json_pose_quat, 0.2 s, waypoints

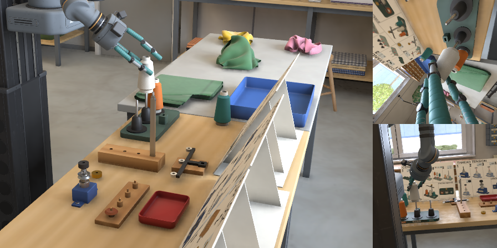R 469 -84 209, 67 38 -64, -56 -31 -77, 53. Base. Camera 1075 -1656 682, -27 89 -37, 95 30 3
{"arm": {"position": [0.469, -0.084, 0.209], "rotation": [0.369, -0.780, 0.458, -0.215], "gripper": 0.053}, "base": [0.000, 0.000, 0.000]}

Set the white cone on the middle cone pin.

{"arm": {"position": [0.469, -0.084, 0.179], "rotation": [0.368, -0.780, 0.459, -0.214], "gripper": 0.050}}
